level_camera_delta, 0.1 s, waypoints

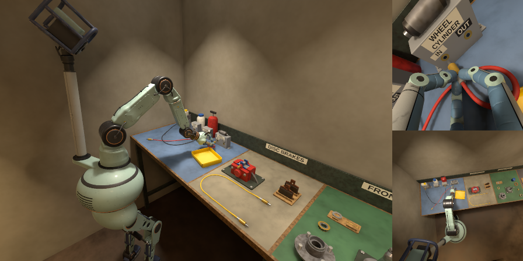R 115 645 1220, 74 54 40, -25 77 -58, 5, tips 0 -9 143, 11 4 144, -11 4 144. Base. Camera 1534, 0 41 91, 100 0 0

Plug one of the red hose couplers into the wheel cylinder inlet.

R501500501500499500495t500509494i483492489m517491489 B500500500
